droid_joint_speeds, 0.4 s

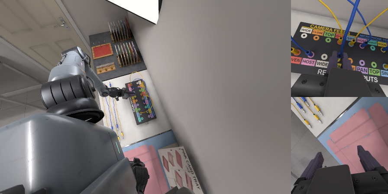R joints -48 14 -32 132 -20 -90 -1, 39 -54 228, -22 17 -96, 78 -57 -28, 94. L joints -9 71 -78 92 43 -7 67, 247 448 119, 71 -9 -69, -13 -99 0, 15. Torso joints 707. Head 64 68. Camera 185 51 994, 16 34 -93, 90 -44 0

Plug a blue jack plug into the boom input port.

[0.00, 0.00, 0.00, 0.00, 0.00, 0.00, 0.00, 0.00, 0.11, 0.07, 0.03, 0.08, -0.40, -0.15, 0.08, 1.00, 0.000, 0.00, 0.00]
